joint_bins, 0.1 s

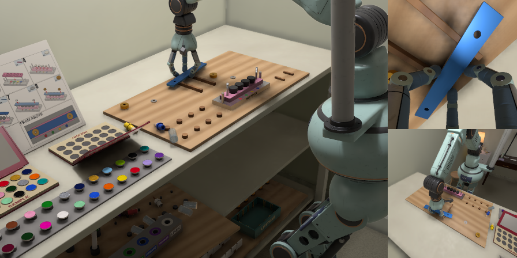R joints 1 51 73 0 48 -9, 601 -7 37, 1 0 -100, 99 15 1, 41, tips 0 -29 147, 25 15 147, -25 14 147. Torso joints 277. Base. Camera -527 1275 779, 56 -66 -50, -77 -64 -1

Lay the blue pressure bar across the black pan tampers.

128 128 128 128 128 128 42 128 118 128 125 127 128 122 131 128 128 128 128 128
